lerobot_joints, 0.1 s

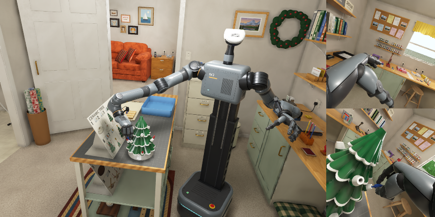R joints 54 38 -17 35 95 -82 -89, 686 -314 155, 14 23 -96, 23 94 26, 0, tips 17 35 123, 25 59 124, 6 44 65, -13 41 58. L joints -52 17 44 140 -112 29 -136, 369 419 339, 83 -33 -46, -47 -86 -22, 96, tips 17 13 122, 29 -106 123, 6 -107 125, -18 -107 121. Torso joints 798. Base. Camera 1453 450 836, -75 -51 -41, -58 81 5
{"right_j1.pos": 53.6, "right_j2.pos": 38.5, "right_j3.pos": -16.8, "right_j4.pos": 35.4, "right_j5.pos": 94.9, "right_j6.pos": -82.4, "right_j7.pos": -89.2, "right_grip.pos": 0, "right_thumb_x.pos": 16.6, "right_thumb_y.pos": 35.1, "right_thumb_z.pos": 123.1, "right_index_x.pos": 24.5, "right_index_y.pos": 58.5, "right_index_z.pos": 124.2, "right_middle_x.pos": 5.6, "right_middle_y.pos": 43.9, "right_middle_z.pos": 65.3, "right_ring_x.pos": -13.4, "right_ring_y.pos": 41.5, "right_ring_z.pos": 58.3, "left_j1.pos": -52.0, "left_j2.pos": 17.0, "left_j3.pos": 44.5, "left_j4.pos": 140.2, "left_j5.pos": -112.2, "left_j6.pos": 28.9, "left_j7.pos": -136.3, "left_grip.pos": 100, "left_thumb_x.pos": 16.8, "left_thumb_y.pos": 12.6, "left_thumb_z.pos": 122.0, "left_index_x.pos": 29.1, "left_index_y.pos": -106.0, "left_index_z.pos": 123.5, "left_middle_x.pos": 5.6, "left_middle_y.pos": -106.9, "left_middle_z.pos": 124.6, "left_ring_x.pos": -18.0, "left_ring_y.pos": -107.0, "left_ring_z.pos": 121.0, "t1.pos": 797.9, "forward.pos": 0.0, "left.pos": 0.0, "turn_left.pos": 0.0}

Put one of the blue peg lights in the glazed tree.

{"right_j1.pos": 52.2, "right_j2.pos": 38.7, "right_j3.pos": -16.6, "right_j4.pos": 37.2, "right_j5.pos": 95.0, "right_j6.pos": -82.0, "right_j7.pos": -88.6, "right_grip.pos": 0, "right_thumb_x.pos": 17.8, "right_thumb_y.pos": 39.8, "right_thumb_z.pos": 121.8, "right_index_x.pos": 24.6, "right_index_y.pos": 54.3, "right_index_z.pos": 123.1, "right_middle_x.pos": 5.6, "right_middle_y.pos": 43.9, "right_middle_z.pos": 65.2, "right_ring_x.pos": -13.3, "right_ring_y.pos": 42.0, "right_ring_z.pos": 58.2, "left_j1.pos": -52.0, "left_j2.pos": 17.0, "left_j3.pos": 44.5, "left_j4.pos": 140.3, "left_j5.pos": -112.2, "left_j6.pos": 28.8, "left_j7.pos": -136.3, "left_grip.pos": 100, "left_thumb_x.pos": 16.8, "left_thumb_y.pos": 12.6, "left_thumb_z.pos": 122.0, "left_index_x.pos": 29.1, "left_index_y.pos": -105.9, "left_index_z.pos": 123.5, "left_middle_x.pos": 5.6, "left_middle_y.pos": -106.9, "left_middle_z.pos": 124.6, "left_ring_x.pos": -18.0, "left_ring_y.pos": -107.0, "left_ring_z.pos": 121.0, "t1.pos": 797.9, "forward.pos": 0.0, "left.pos": -0.1, "turn_left.pos": 0.0}
